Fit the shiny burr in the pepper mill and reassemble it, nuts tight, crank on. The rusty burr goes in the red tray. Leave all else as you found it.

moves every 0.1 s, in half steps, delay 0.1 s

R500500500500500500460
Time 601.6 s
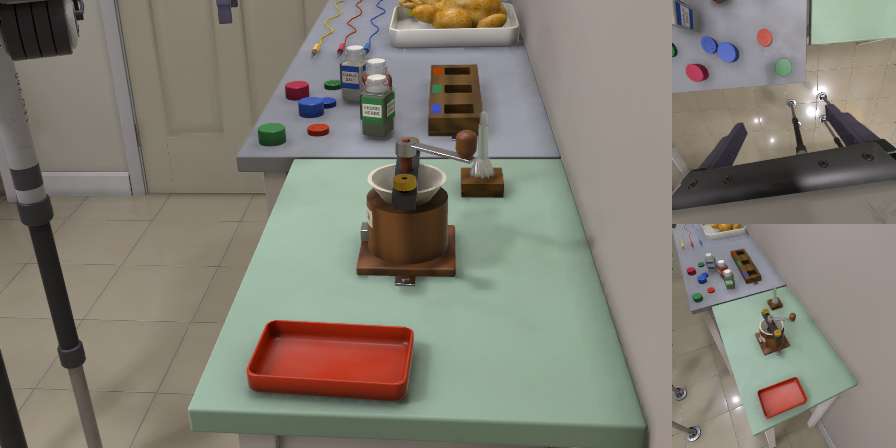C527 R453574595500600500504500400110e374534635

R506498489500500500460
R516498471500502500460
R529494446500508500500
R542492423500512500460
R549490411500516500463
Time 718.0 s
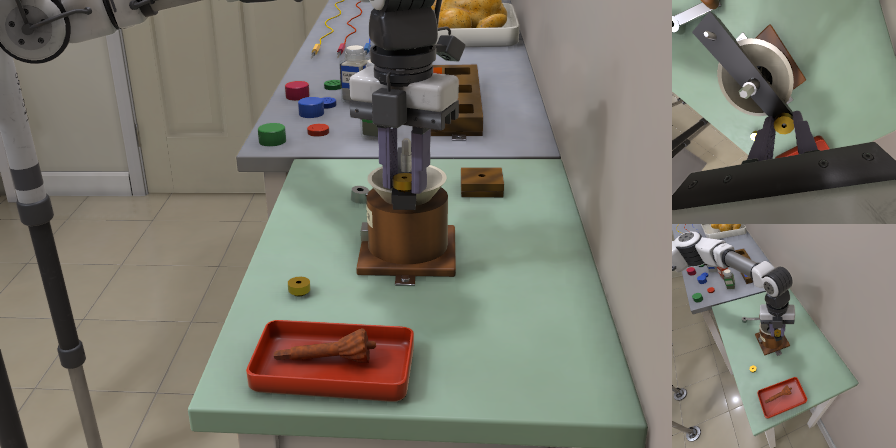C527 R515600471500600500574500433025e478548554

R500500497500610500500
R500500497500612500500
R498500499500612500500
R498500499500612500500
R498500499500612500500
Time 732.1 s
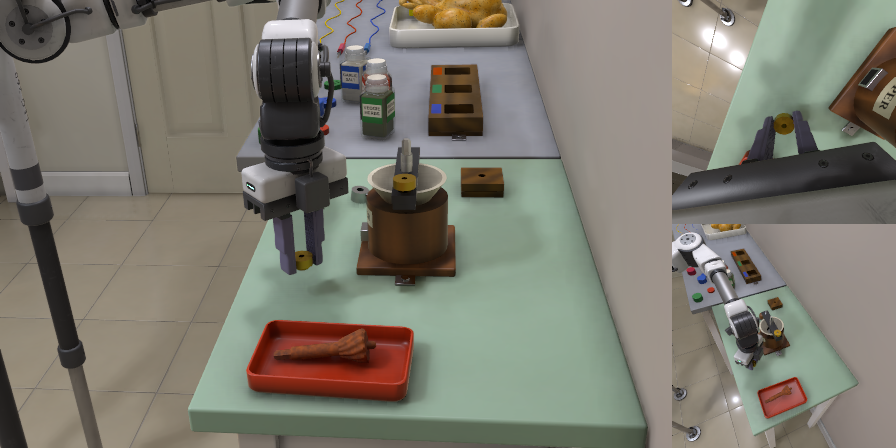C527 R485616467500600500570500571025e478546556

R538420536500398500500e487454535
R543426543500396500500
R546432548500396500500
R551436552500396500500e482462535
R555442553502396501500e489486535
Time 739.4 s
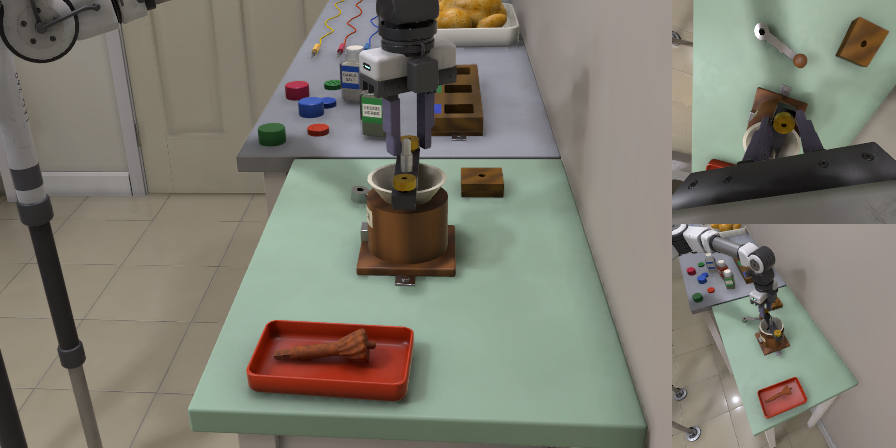C527 R519600501500600501579500562033e474547579

R500500500498390499500
R500500500500388500500
R500500500499388502500
R500500500500390500500
R499500502500388500500
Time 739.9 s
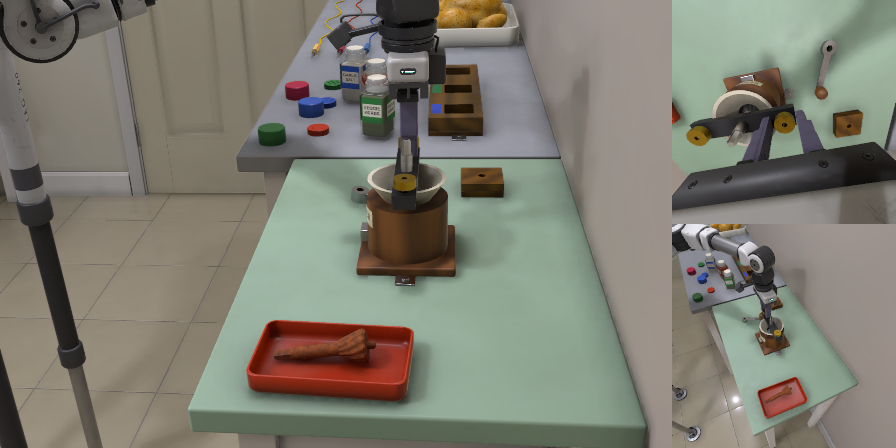C527 R518600501500600500486500599033e473543579

R498500499500388500500
R500500500500388500500
R500500500500396500500
R500500500500436500500
R500500500500478500500
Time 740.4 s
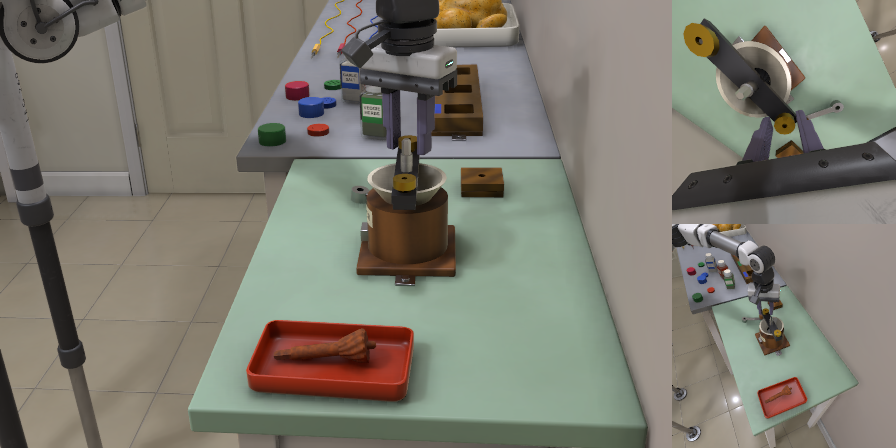C527 R518600501500600500410500544033e472539578

hold
R500500500500500500466
hold
hold
hold
hold
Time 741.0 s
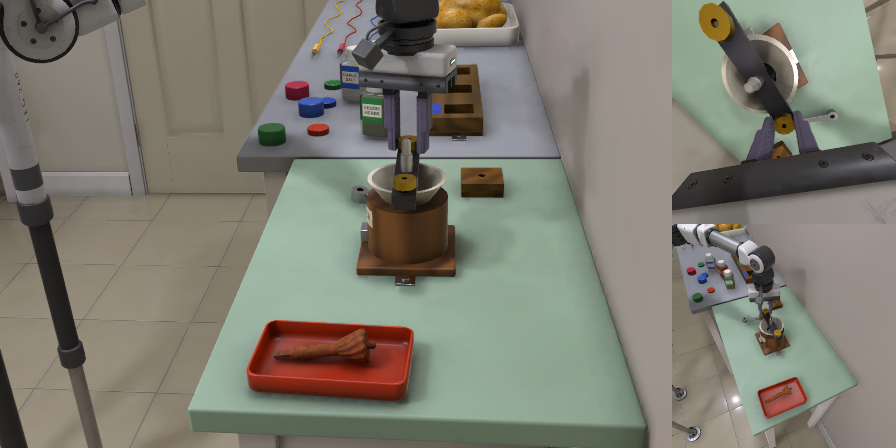C527 R518600501500600500408500540025e472538578

hold
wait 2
R500500500500546500500
R500500500500592500500
R501500498500610500500
R501500498500612500500
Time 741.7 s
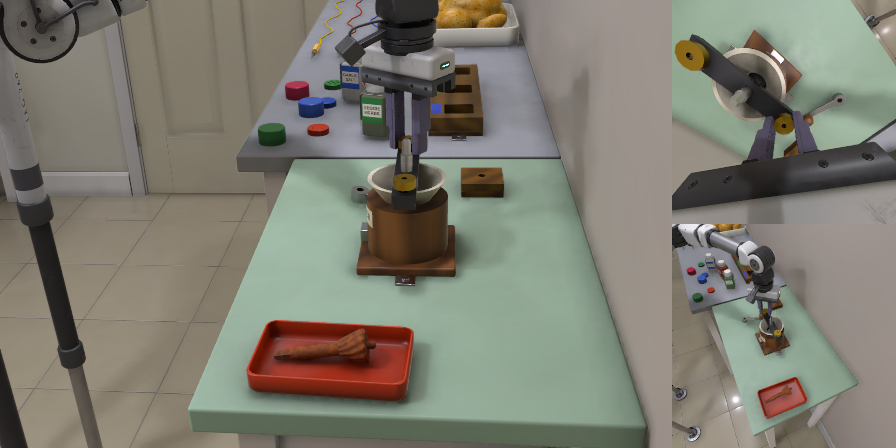C527 R518600501500600500442500582025e472541579

R501500498500612500500
R501500498500612500500
R501498498500612500500
R501498498500610500500
R501498498500610500500
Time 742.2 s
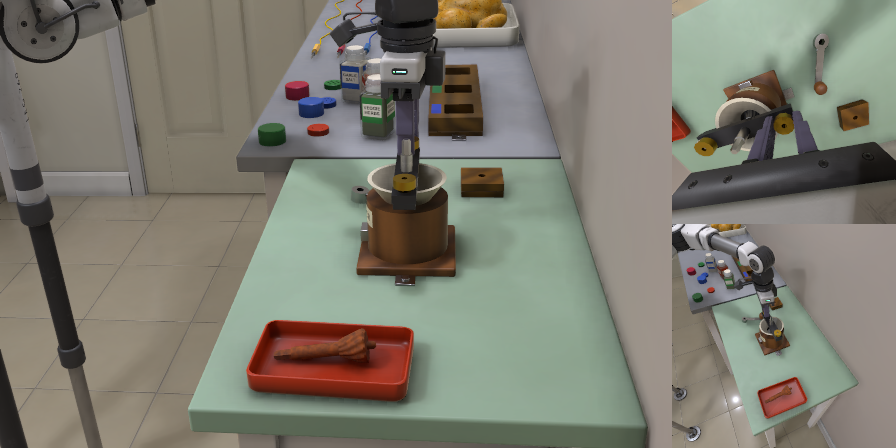C527 R518600501500600500542500591025e473545579

R501498498500612500500
R501498498500612500500e505520497
R501498498500612500500
R501498498500612500500
R501498498500610500500
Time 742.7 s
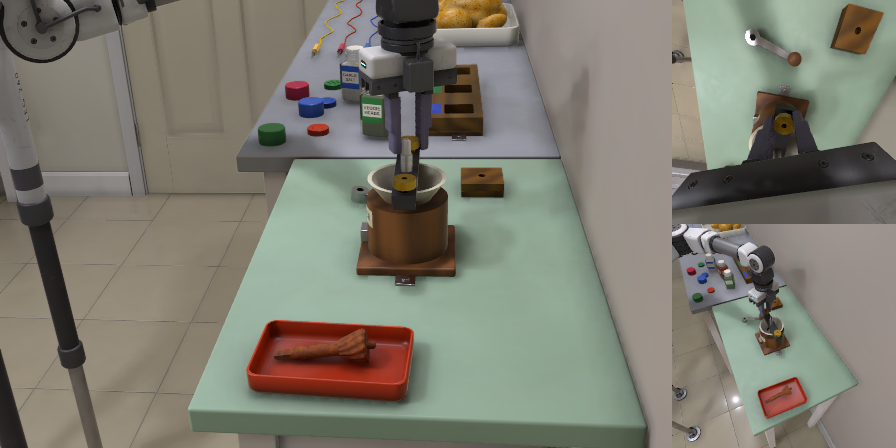C527 R518600501500600500600500510025e474550579

R501498498500610500500
R500498497501612498500
R500498497501612498500
R500498497500612500500
R500498497500612500500
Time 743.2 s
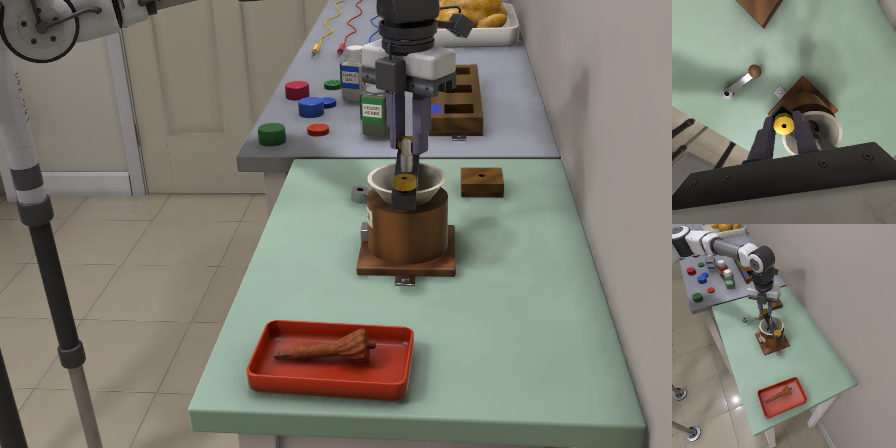C527 R518600501500600500559500419025e474552579

R501498498501612498500
R501498498501612498500
R501498498500612500500
R501498498500610500500
R501498498498602499510
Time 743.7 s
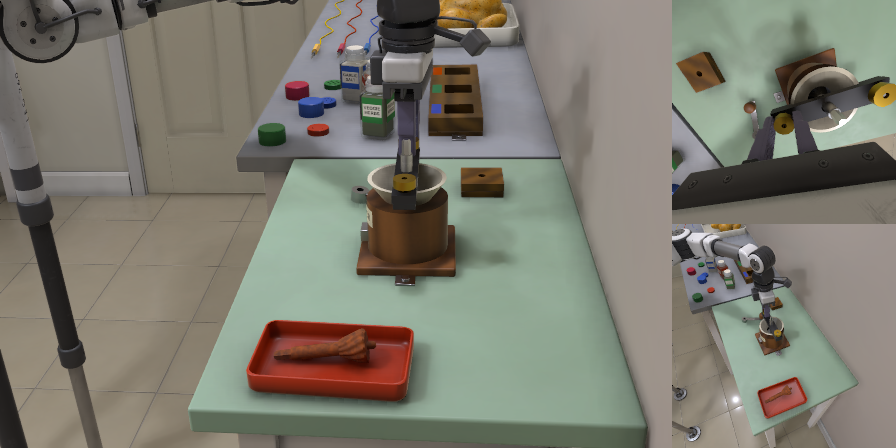C527 R518600501499600500460500409025e475554579

R501498498498566499509
hold
R500498500500504500500
R499500502500492500500
R500502500500454500500
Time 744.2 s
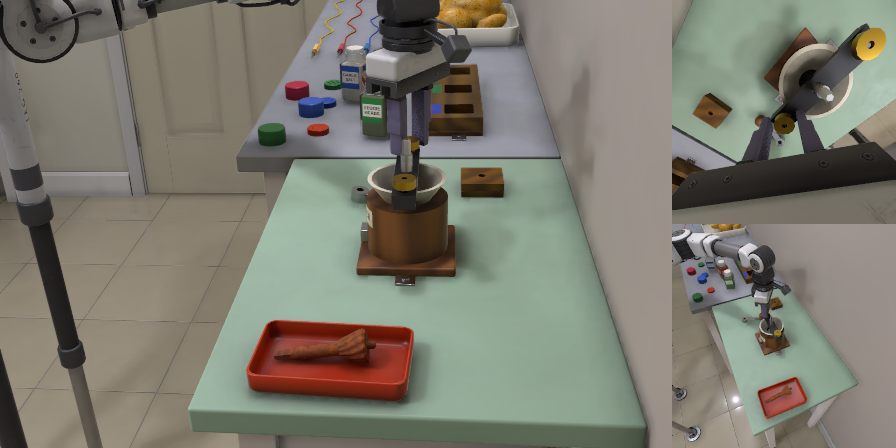C527 R518600501500600500436500423034e475554579

R500502500500412500500e500502500
R498500499500392500500
R498500499500388500500
R500500500500388500500
R500500500500388500500
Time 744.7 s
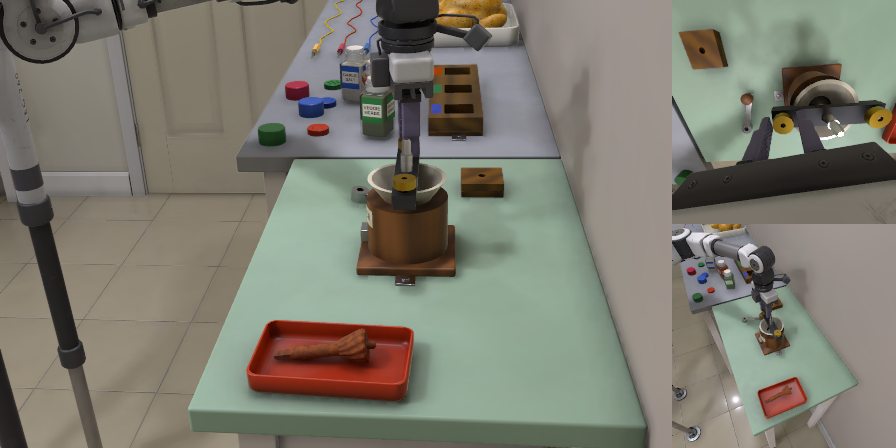C527 R518600501500600500525500403034e475553579

R500500500500390500500
R500500500500390500500
R500500500498388499500
R500500500498388499500e498500506
R499498502500388500500
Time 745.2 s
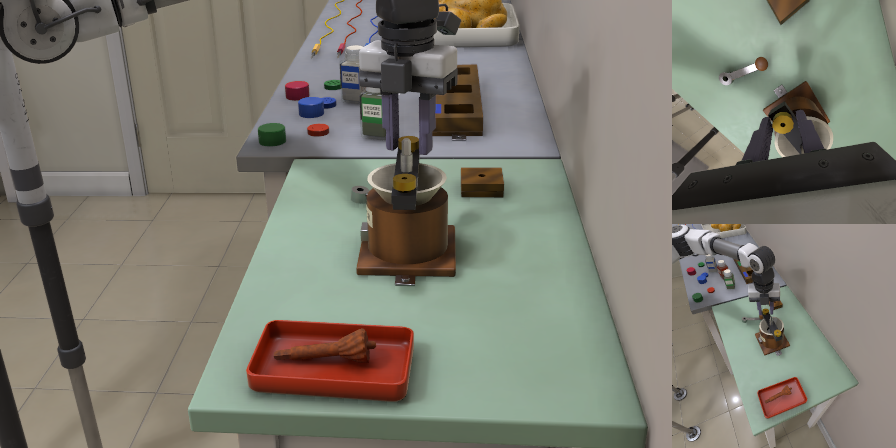C527 R518600501500600500596500473034e474551579

R500500500499388502500
R500500500500390500500
R500500500500390500500
R500500500500388500500
R500500500500388500500
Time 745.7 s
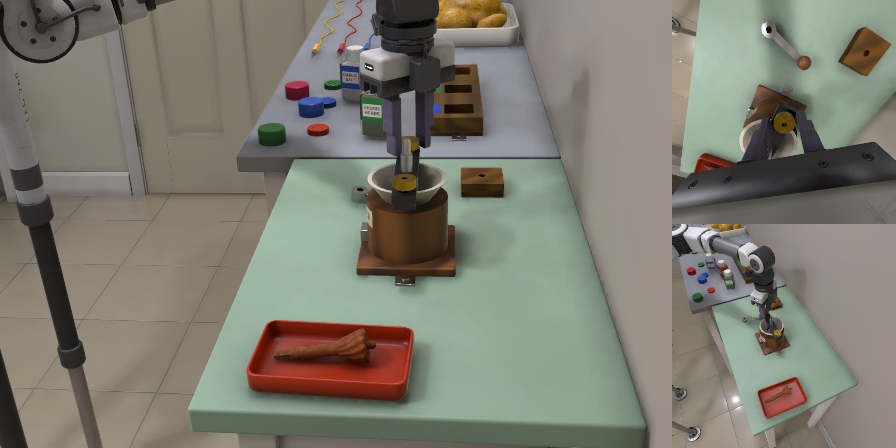C527 R518600501500600500572500570034e474548579

R500500500500390500500
R500500500498390499500
R500500500498388499500
R500500500500388500500
R500500500500388500500e498490499
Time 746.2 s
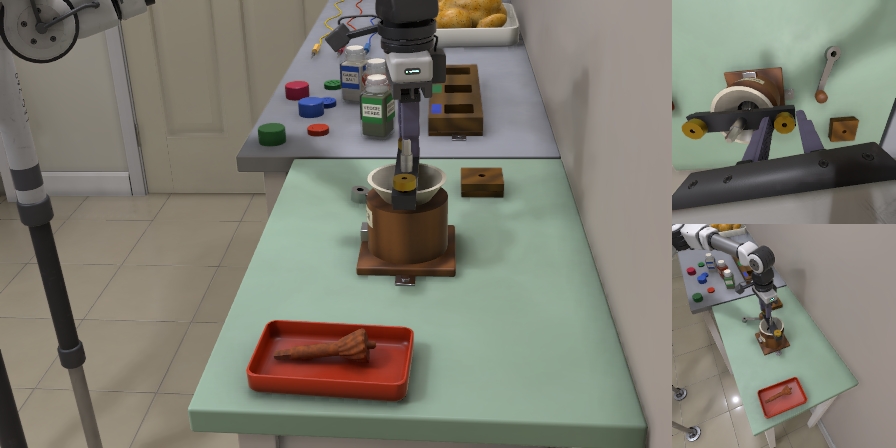C527 R518600501500600500476500597034e473543579

R500500500500396500500
R500500500500436500500
R500500500500476500500
hold
R500500500500500500466
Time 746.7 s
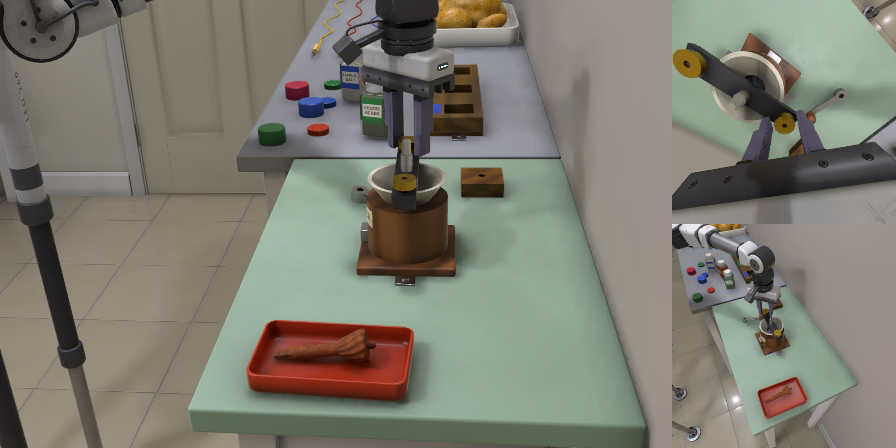C527 R518600501500600500432500574034e473542579

hold
hold
hold
hold
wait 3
R501500498500548500500
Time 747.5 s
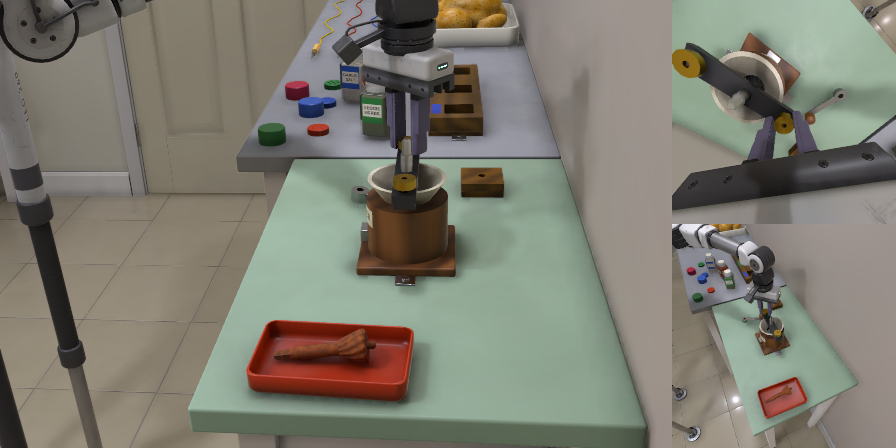C527 R518600501500600500432500574025e473542579

R501500498500594500500
R501500498500610500500
R501500498500612500500
R501500498500612500500
R501500498500612500500
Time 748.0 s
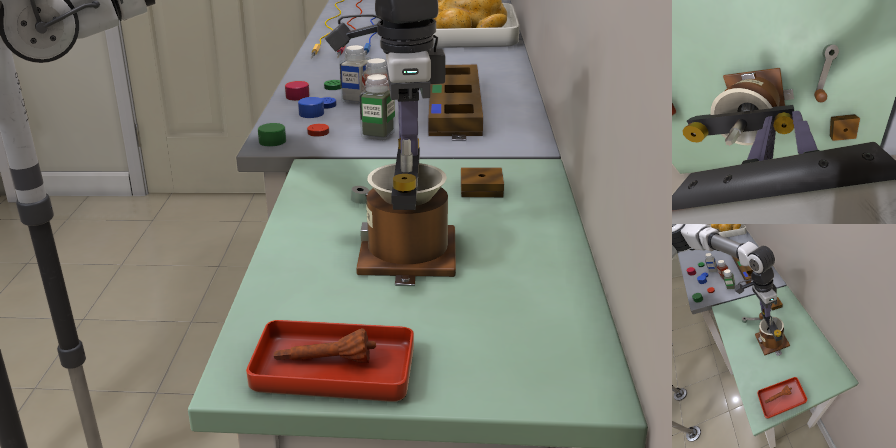C527 R518600501500600500521500598025e473545579

R501500498500614500500
R501500498500614500500
R501500498500612500500
R501500498500612500500
R501500498500614500500
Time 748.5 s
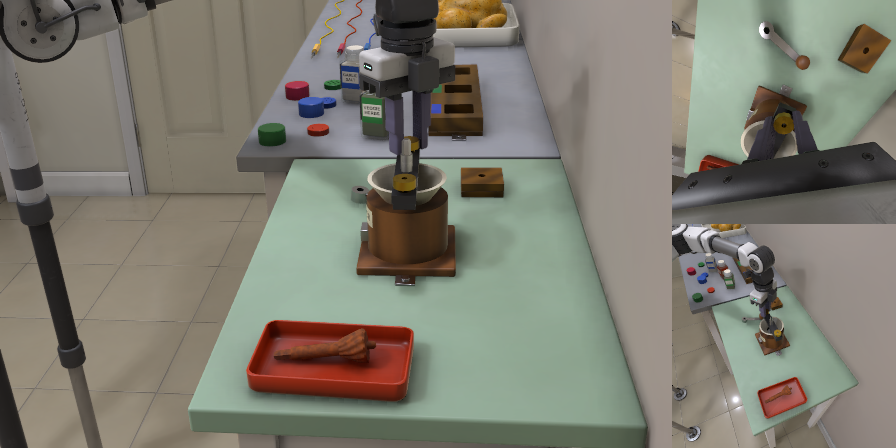C527 R518600501500600500595500531025e474549579

R501500498501614498500
R501500498501612498500
R501500498501612498500
R501500498501614498500
R501500498501614498500e504516495
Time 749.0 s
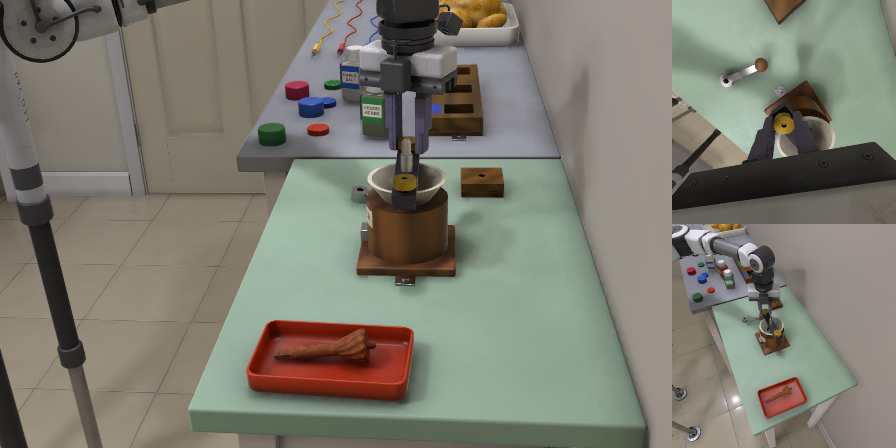C527 R518600501500600500575500433025e474551579

R501500498501612498500
R501500498501612498500
R501500498501614498500
R501500498501614498500
R501500498500612497500
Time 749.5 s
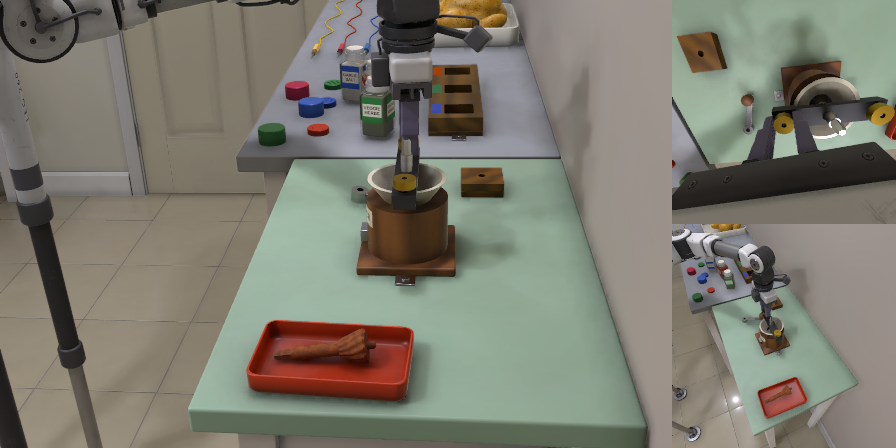C527 R518600501499600500480500402025e475554579

R501500498500604497510
R501500498500566497509
hold
R500500500500504500500
R500500500500492500500
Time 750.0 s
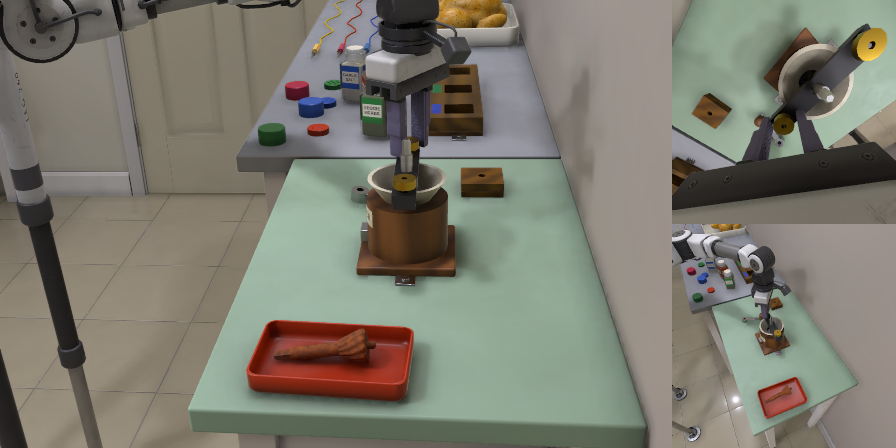C527 R518600501500600500435500424034e475555579

R500500500500454500500
R500500500500412500500
R500500500500392500500
R500500500500388500500e499496502
R500500500500388500500
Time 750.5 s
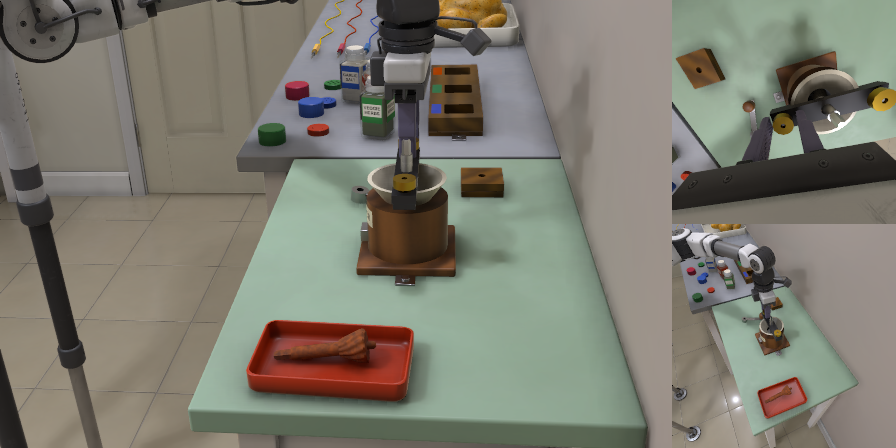C527 R518600501500600500505500400034e475553579

R500500500500390500500
R500498500500390500500
R499500502500388500500
R500500500498388499500e498498506
R500500500498388499500
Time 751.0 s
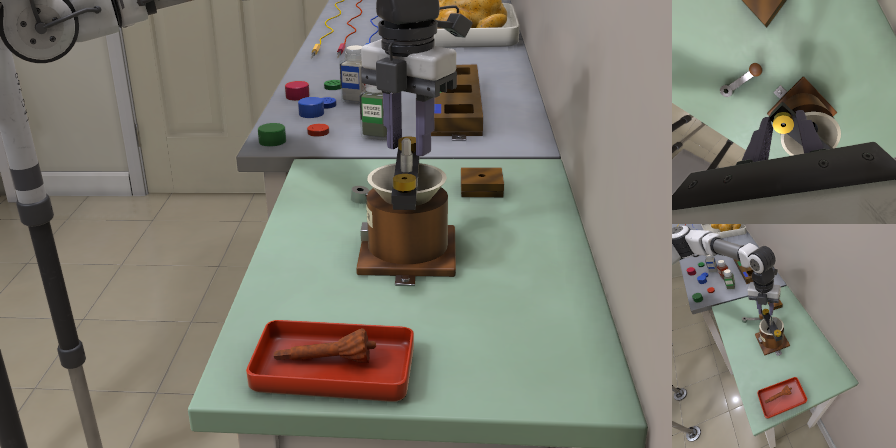C527 R518600501500600500589500454034e474551579

R500500500500388500500
R500500500500390500500
R500500500500390500500
R500500500499388502500
R500500500498388499500
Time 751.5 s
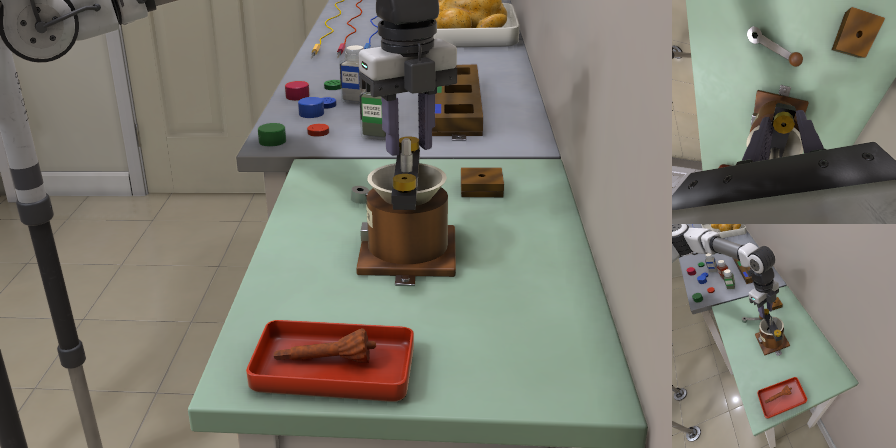C527 R518600501500600500585500553034e474548579

R500500500500388500500
R500500500500390500500
R500500500500390500500e498492499
R500500500500388500500
R500500500500388500500
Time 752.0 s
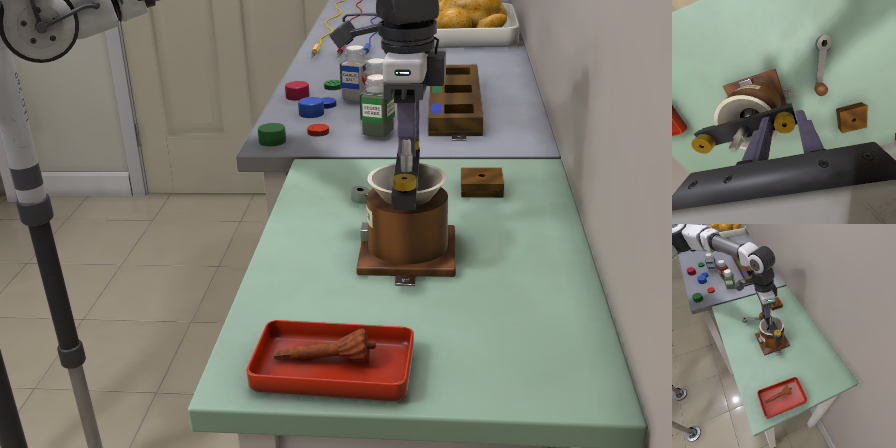C527 R518600501500600500497500600034e473545579

R500500500500388500500
R500500500500390500500
R500500500500390500500
R500500500500396500500
R500500500500434500500
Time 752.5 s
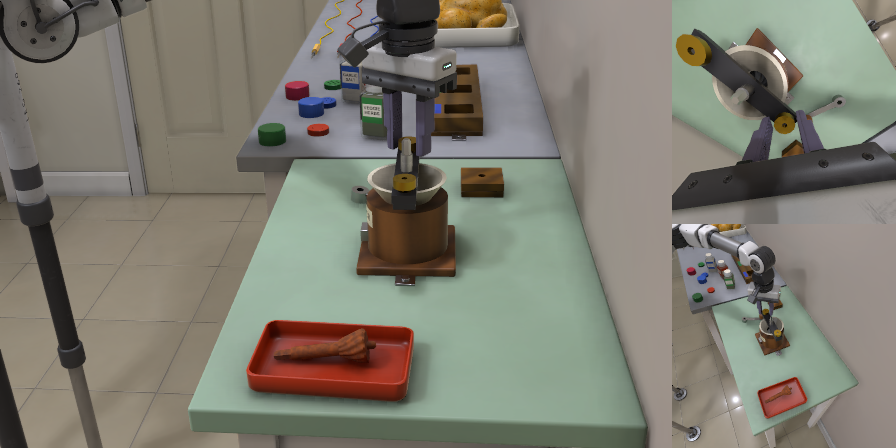C527 R519600501500600500413500550034e472540578

R500500500500476500500
hold
R500500500500500500466
hold
hold
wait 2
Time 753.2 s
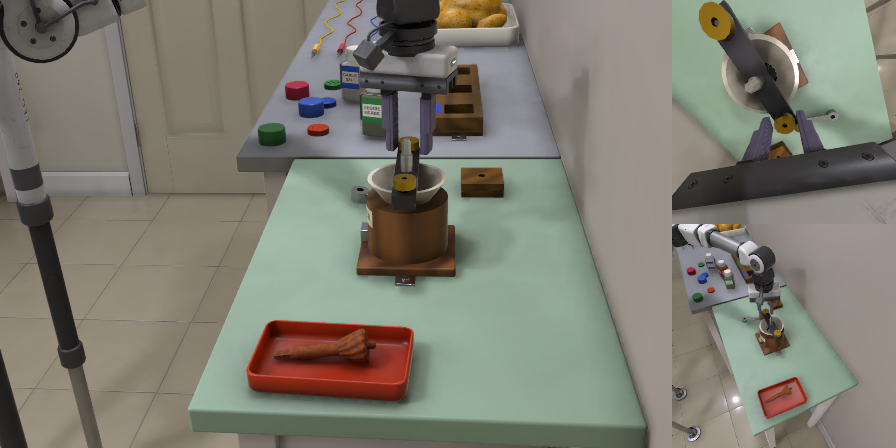C527 R518600501500600500408500540026e472539578

hold
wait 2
R500500500498548499500
R500500500498594499500
R501500498500610500500
R501500498500610500500
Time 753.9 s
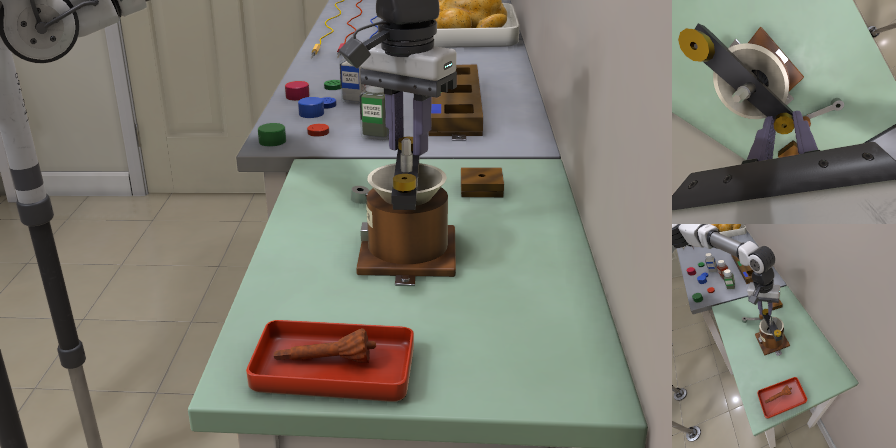C527 R518600501500600500434499576026e473542578

R501500498498610499500e505524504
R501500498500612500500
R501500498500612500500
R501500498500612500500
R501500498500612500500
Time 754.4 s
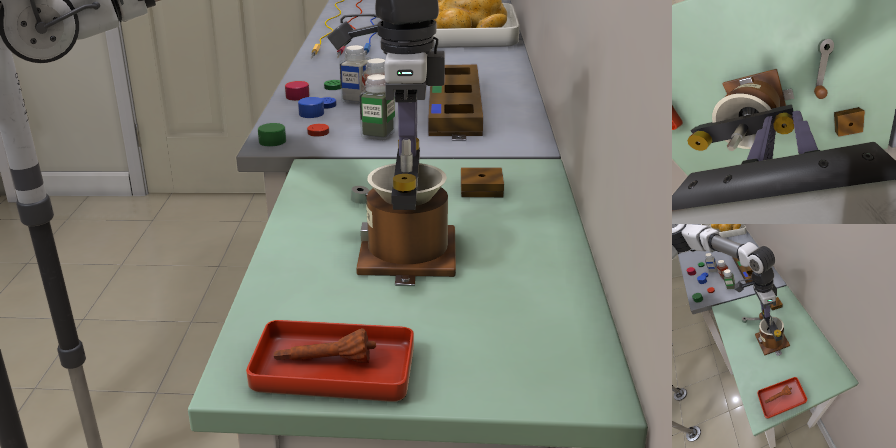C527 R518600501500600500532500595026e474547579

R501500498500612500500
R501500498500610500500
R501500498500610500500
R501498498500612500500
R501498498500612500500
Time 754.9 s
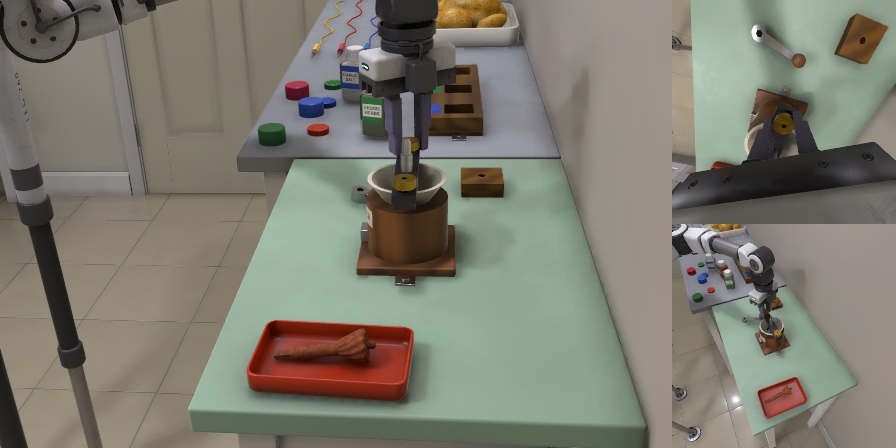C527 R518600501500600500598500520026e474550579

R501498498500612500500
R501498498500612500500
R501498498500612500500
R500498497500610500500
R500498497500610500500
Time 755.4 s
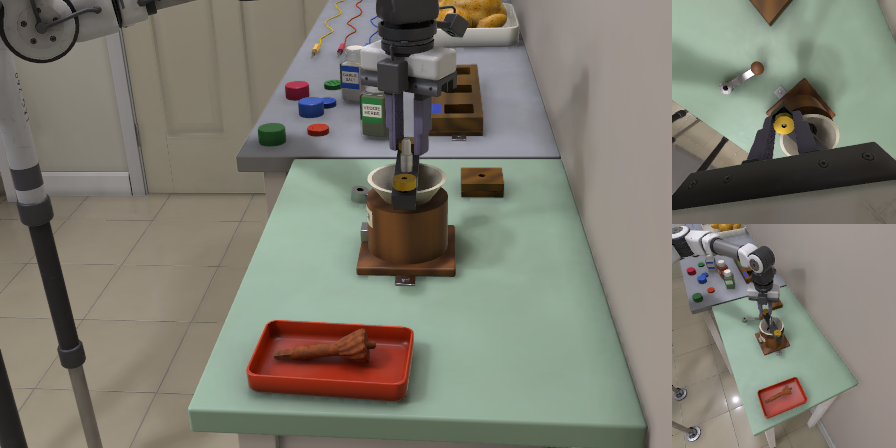C527 R518600501500600500567500425026e474552579

R501498498501612498500
R501498498501612498500
R501498498501612498500e503512497
R501498498501614498500
R501498498500610500500
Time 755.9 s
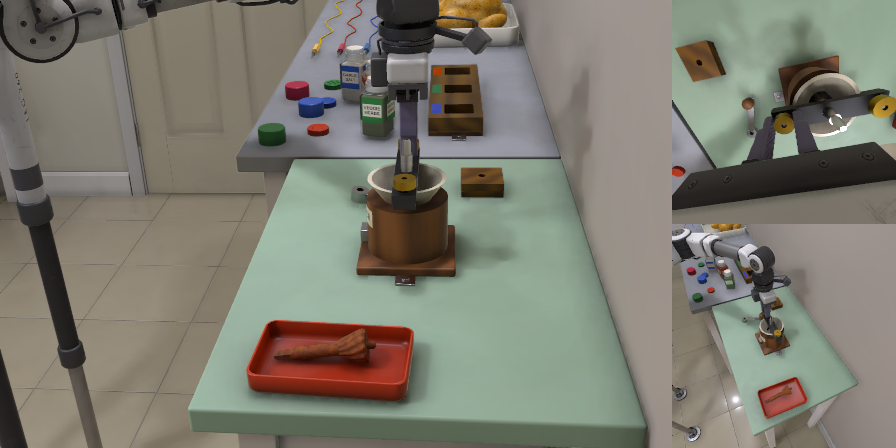C527 R519600501500600500472500404026e475555579

R498498499500572500500
hold
hold
hold
hold
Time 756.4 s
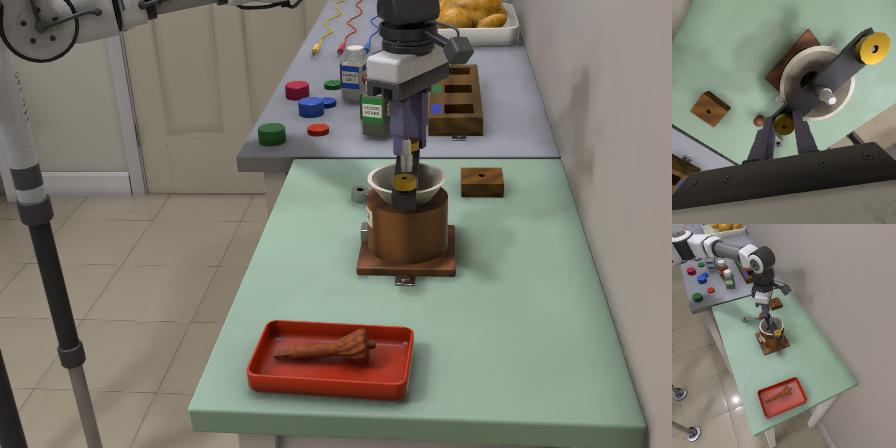C527 R519600501500600500437500422025e475555579

hold
R497496500
hold
hold
R497496500500506500515
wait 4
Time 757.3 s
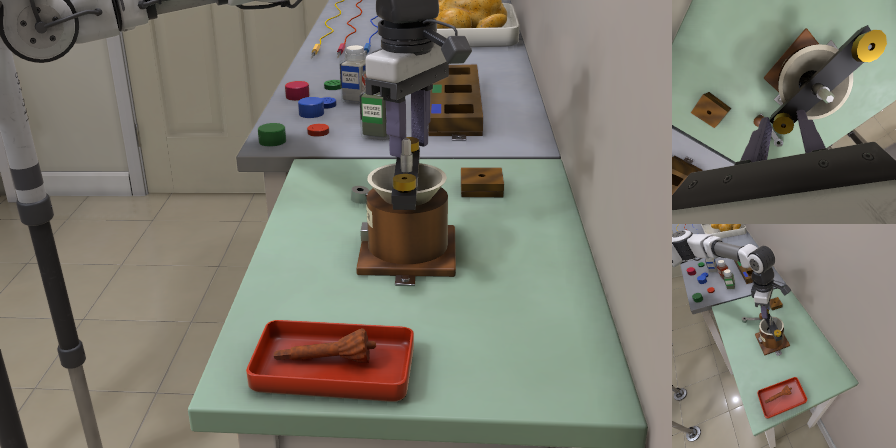C527 R518600501500600500436500423040e475555579

hold
hold
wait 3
R502502501
hold
hold
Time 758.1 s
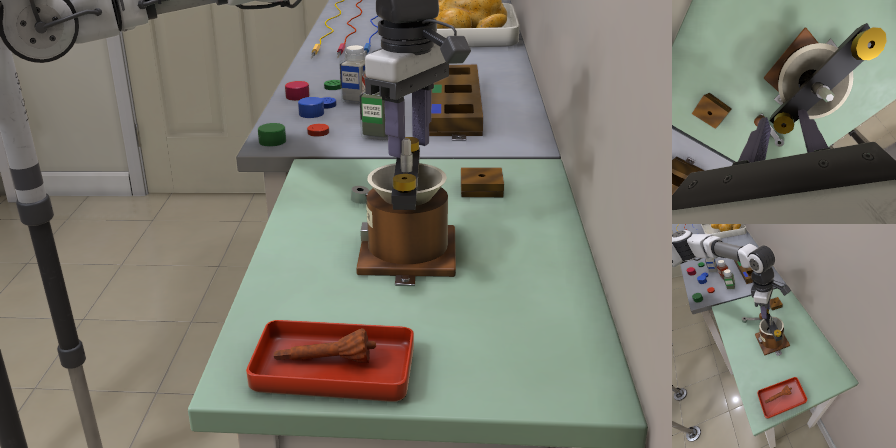C527 R518600501500600500435500424040e475555579

hold
R500484500
R497470503
R485470524502494504500
R474482548503486505506e484480539
R467512563503480505500e477492556
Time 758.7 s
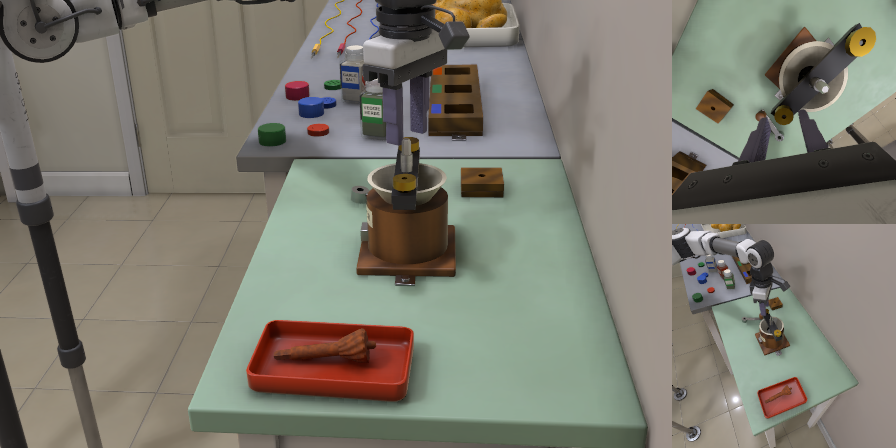C527 R516595504498600501438499422040e473551583

R464540569504478508500
R466560567505478509500
R468566562505480509500
R471570554504480508500
R476570545505480507500
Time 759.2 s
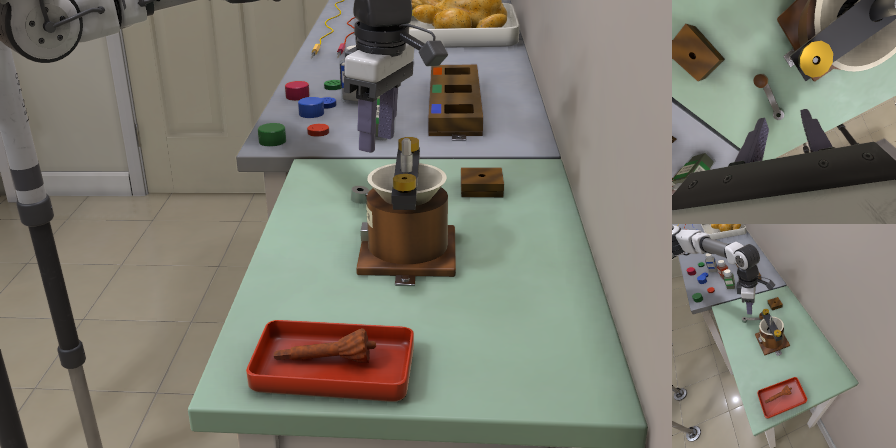C527 R507608522491600503454499411046e466558598

R484558529503486505500
R491540514502492504500
R495520506502496501500
R499506502
hold
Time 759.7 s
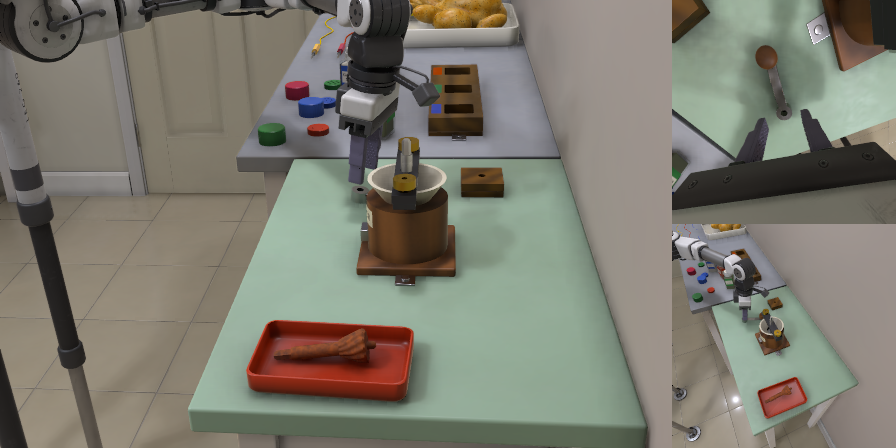C527 R504619527488599505463500407046e464563602

hold
hold
R497510500
R497522500500498500500
R496530502
R496534502
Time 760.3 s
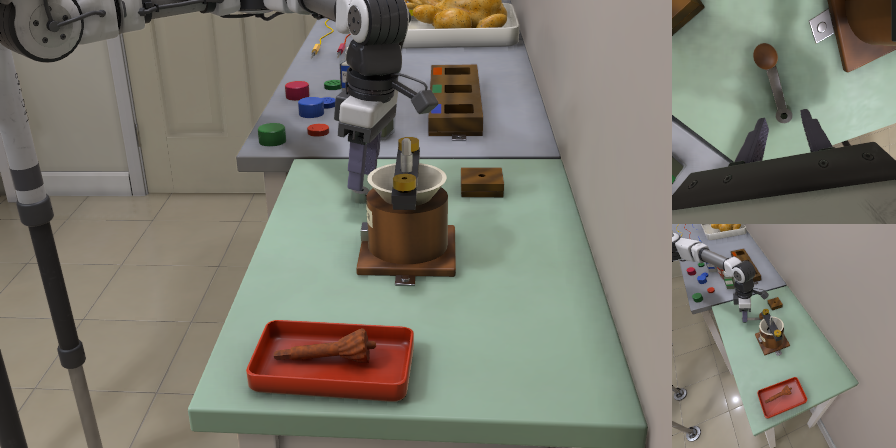C527 R503623527488599505464500407046e464564602

R496530502
R497524500
R497514500
hold
hold
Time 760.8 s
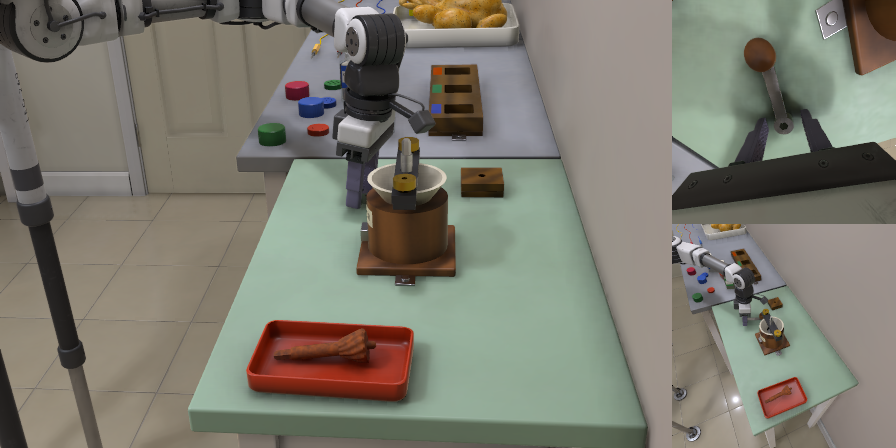C527 R502629528488599505464500407046e464567602

R500500500500500500460
R500500500500500500460
R500500500500500500460
R500500500500500500460
R500500500500500500472
hold
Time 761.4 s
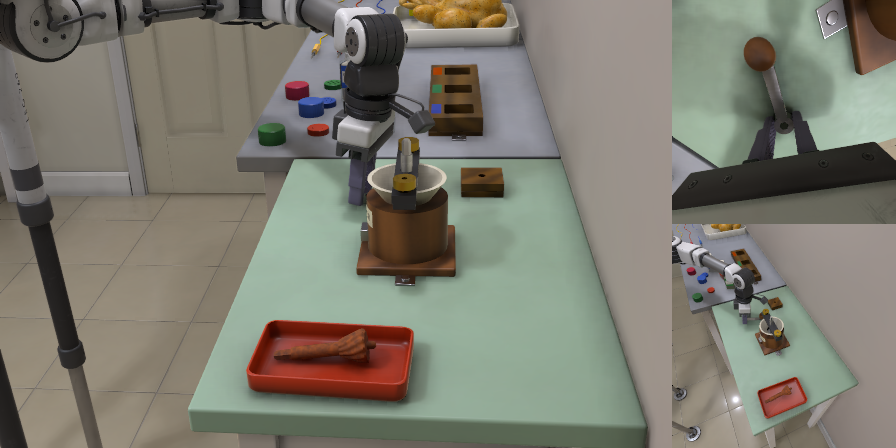C527 R502629528488599505464500407024e463567602

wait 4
R500480500
R501456498500502500500
R504428493498506499500
R505408484498510496500
R510398472497512495500
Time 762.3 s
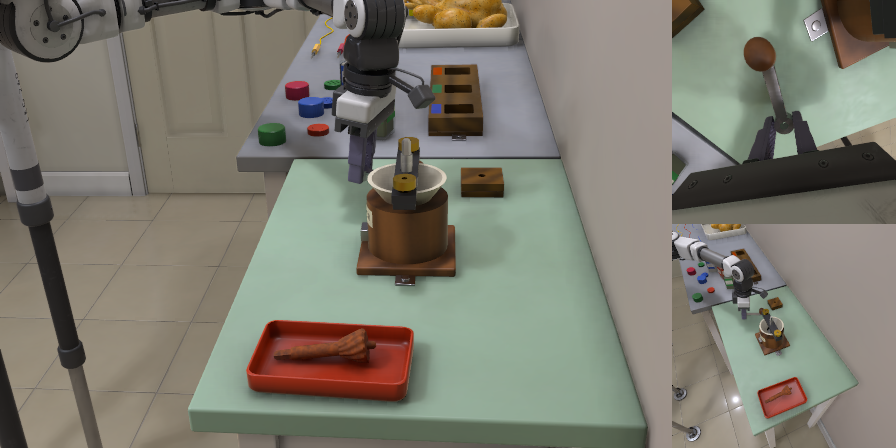C527 R503614526489599504460500408024e464560601

R513400462497512495500
R518408450497512495500e518438456
R521418437497512495500e519432446
R524428424497512495500e522442432
R527440416497512495500e526462421
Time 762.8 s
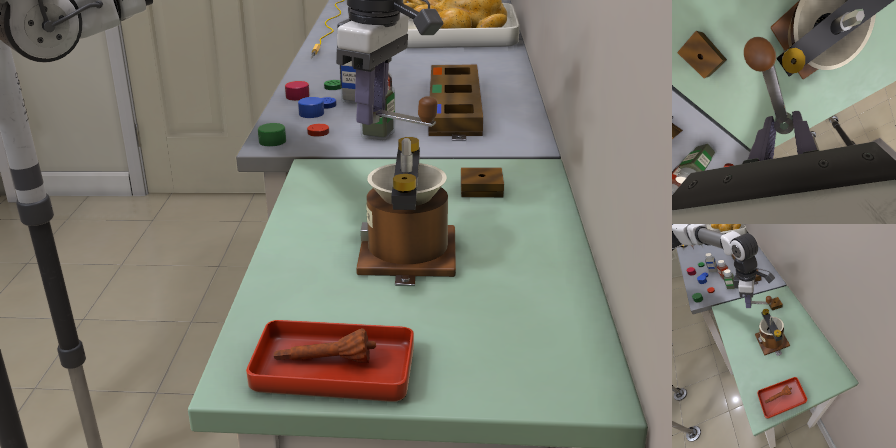C527 R508590511494600502450499414024e469544588

R530458406498512493500e528478412
R531476402498512493500
R528500412498512493500
R523522431497510495500
R514532460
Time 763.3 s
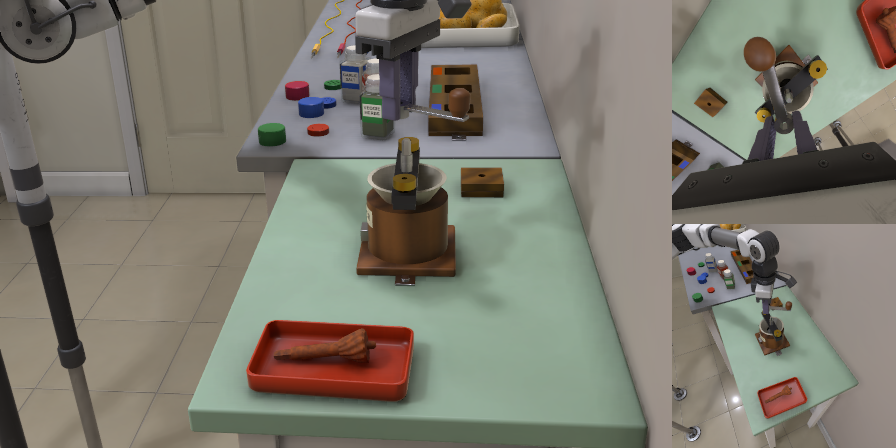C527 R516586488499600501441500420024e476542566

R506528487
R501524498498500499500
R500518500
R499510502
R500504500
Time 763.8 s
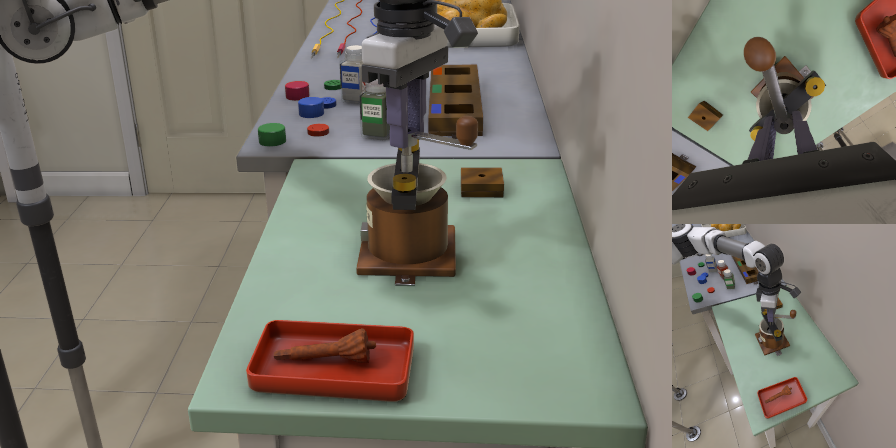C527 R517592486500600500440500420024e477545566

hold
hold
R500506500
R500514500
R500518500
R500516500
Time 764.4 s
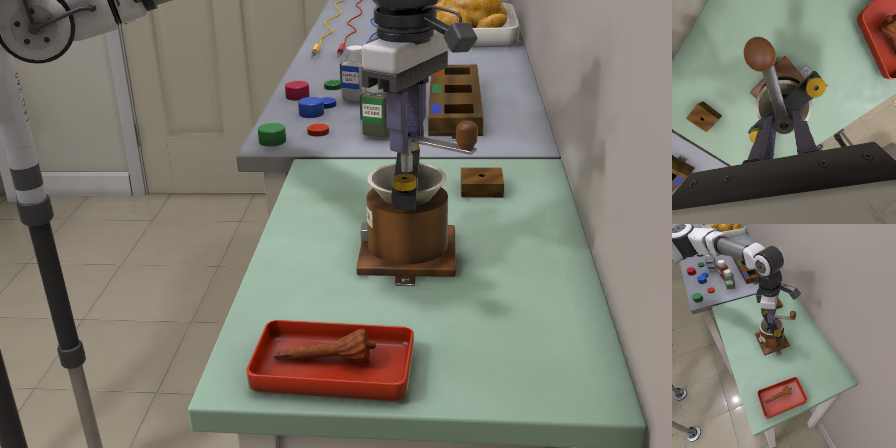C527 R517594486500600500440500420024e477546566

hold
R500504500
hold
hold
R500504500500500500522
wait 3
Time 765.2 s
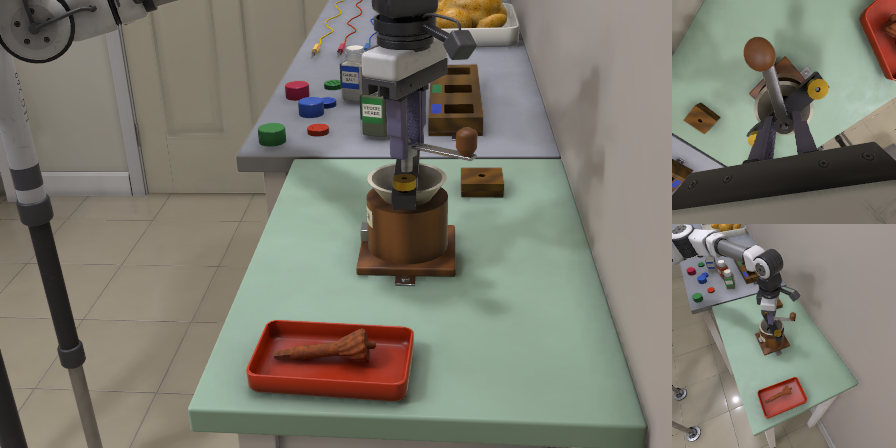C527 R517595486500600500440500420036e477546566

hold
hold
hold
hold
R500484500
R500464500
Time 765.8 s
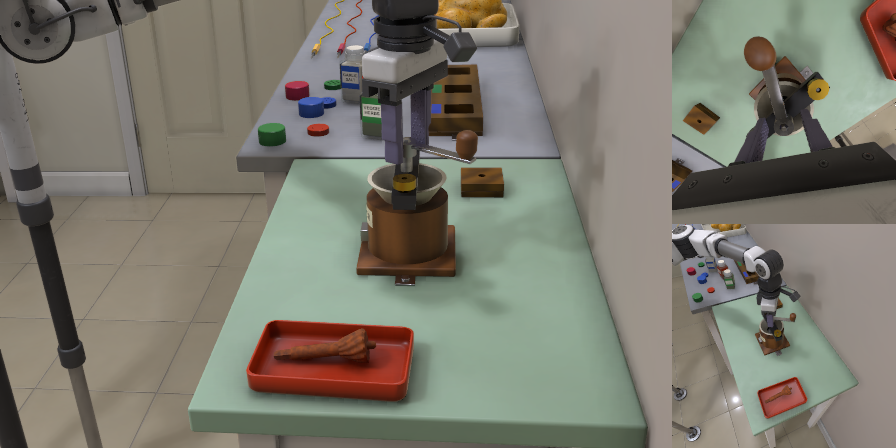C527 R517594486500600500440500420046e477546566

R497438500
R492420504
R470422514
R448438530502500501524
R432462540
